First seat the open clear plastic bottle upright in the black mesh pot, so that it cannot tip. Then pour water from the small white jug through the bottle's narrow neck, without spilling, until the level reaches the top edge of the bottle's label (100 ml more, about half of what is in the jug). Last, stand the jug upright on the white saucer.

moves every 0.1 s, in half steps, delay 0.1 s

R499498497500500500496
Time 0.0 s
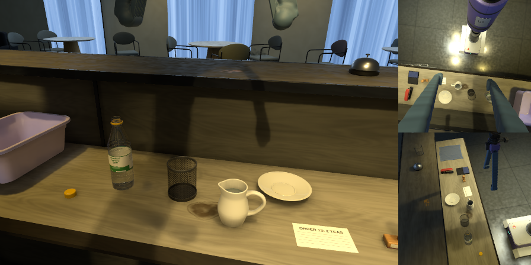C523 R502503356500600500402500522190e464354264

R495500504500504500500
R488506514500510500485
R476518530500518500500
R461532547500530500485
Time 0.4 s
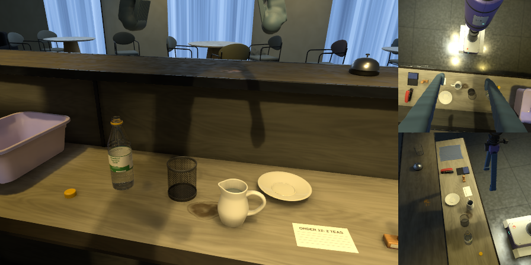C523 R499505359500600499404500529174e464355267

R450542563502540501500
R440550576502548501484
R436552579502550501500
R434554582503552502484
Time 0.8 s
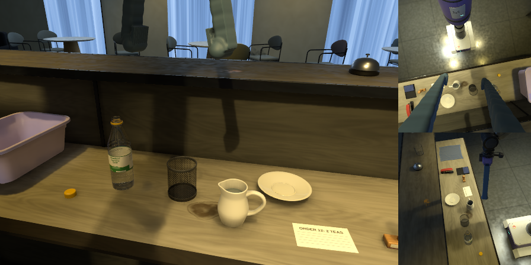C523 R487516374501600498419502559145e462361283

R434552582503552502500
R435552580503552502484
R435554580504552500500
R435554580506552501484
